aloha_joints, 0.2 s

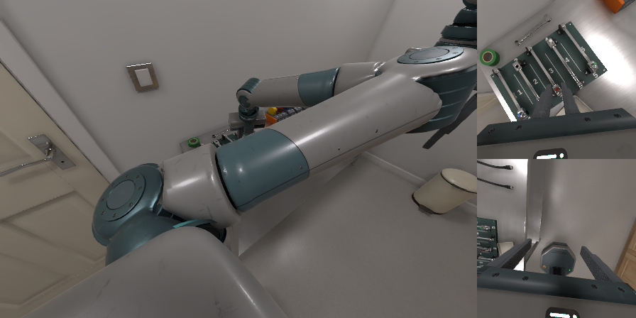R joints 118 -5 -97 58 -61 97 -117, 628 111 294, 0 0 -100, 0 -100 0, 128. L joints 109 -22 105 130 96 59 134, 457 508 90, 15 31 -94, 90 -44 0, 24. Torso joints 647. Camera 105 68 517, 43 59 -69, 81 -59 0
[1.903, -0.391, 1.831, 2.267, 1.679, 1.021, 2.335, 0.19, 2.064, -0.082, -1.698, 1.018, -1.068, 1.691, -2.042, 1.00, 0.647]

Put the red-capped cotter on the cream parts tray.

[1.872, -0.385, 1.851, 2.271, 1.729, 1.016, 2.314, 0.19, 2.064, -0.082, -1.698, 1.017, -1.068, 1.691, -2.042, 1.00, 0.647]
